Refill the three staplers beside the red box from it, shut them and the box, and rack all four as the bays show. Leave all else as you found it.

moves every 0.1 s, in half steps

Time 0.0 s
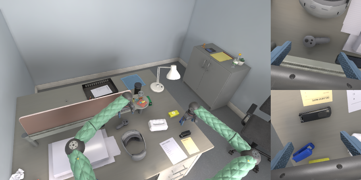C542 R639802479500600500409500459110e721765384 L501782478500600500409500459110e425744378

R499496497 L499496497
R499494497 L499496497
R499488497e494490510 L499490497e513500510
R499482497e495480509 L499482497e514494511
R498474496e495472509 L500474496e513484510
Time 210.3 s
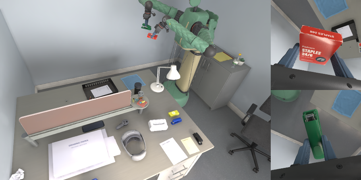C542 R545686730499600500461500408027e536645855 L558687666449585515472500404070e682672583

B537450549
B538449551
B536450550
B537449550
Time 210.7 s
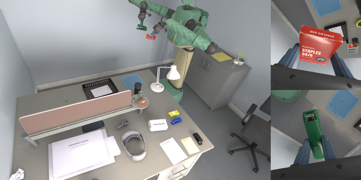C542 R531686721499600500476500403027e503645844 L554687660447585507487500401070e689672597

B537450549
B538449551
B536451549
B536450549
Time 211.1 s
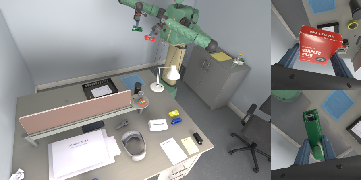C542 R520686713499600500488500401027e472645828 L551687655447585500500500400070e694672612

B536450549
B536451548
B535452547
B534452547
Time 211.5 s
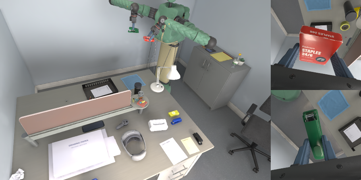C542 R508686700499600500505500400027e446645808 L548687648448585491516500401070e696672626

B534453546
B533455544
B532456544
B530458542
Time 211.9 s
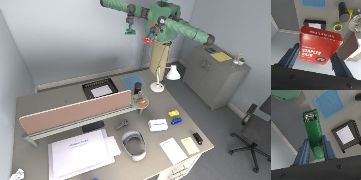C542 R501686689499600500517500401027e423645786 L546687642449585485528500404070e696672641

B530458541
B528460539
B528461538
B526464536
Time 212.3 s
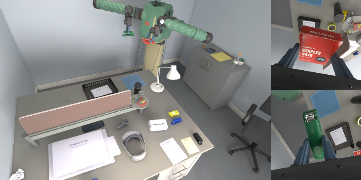C542 R495686676499600500530500405027e406645765 L546687636452585478541500409070e694672653

B525465534
B523467532
B522469531
B521470529
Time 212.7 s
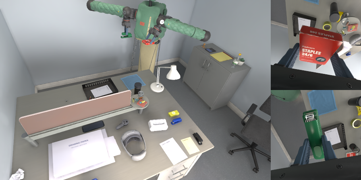C542 R491686666499600500540500408027e394645745 L546687631454585473550500413070e692672663

B520471528
B517475524
B516477522
B515479520
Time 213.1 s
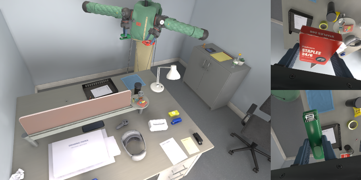C542 R489686659499600500546500411027e386645730 L546687628456585470556500417070e690672671

B513481519
B512483517
B510486514
B508488512
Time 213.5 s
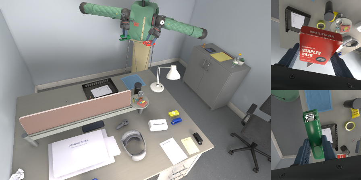C542 R488686652499600500551500414027e382645719 L547687625458585468561500421070e688672676

B506490509
B505493506
B504495505
hold
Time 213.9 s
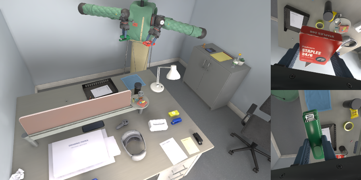C542 R487686650499600500553500415027e380645714 L547687624459585467562500422070e687672678

B501499501
B502497500
B505493500
B508490500
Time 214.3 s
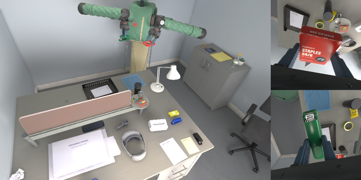C542 R487685649499600500553500415027e378645713 L547687624458585466563500422070e685672677

B510487501
B512484501
B515480501
B518477501
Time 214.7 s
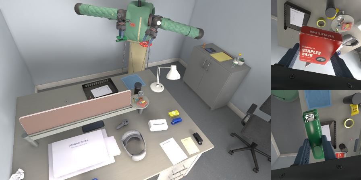C542 R478686646499600500553500415027e370645710 L538687620459585466563500422070e677672674

B520475501
B522473501
B523470501
B525468502
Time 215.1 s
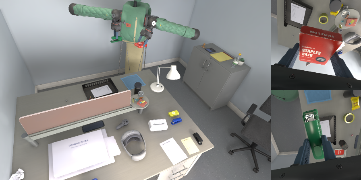C542 R465686640499600500554500416027e356645703 L525687614459585466563500422070e664672668

B526467502
B528464501
B529462501
B531460502
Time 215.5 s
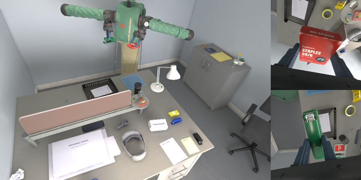C542 R450686633499600500554500416027e339645695 L510687608459585466563500423070e646672661

B532460502
B533459502
B532459502
B533457502
